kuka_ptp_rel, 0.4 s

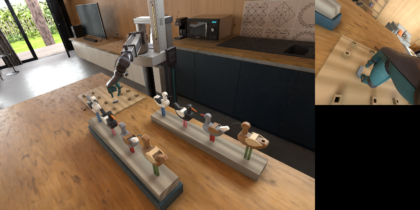R joints -39 87 91 -34 -69 71, 607 336 983, 3 5 -100, 91 -41 1, 9, tips 15 28 122, 15 68 123, 6 36 87, -9 31 78, -18 32 70. Torso joints 708. Base. Camera 1129 1298 1541, -58 -61 -54, -67 73 -11

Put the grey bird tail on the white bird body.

PTP_REL {A1 3.54, A2 -0.10, A3 -22.7, A4 8.93, A5 11.34, A6 -18.84}
GRIP(9.3)
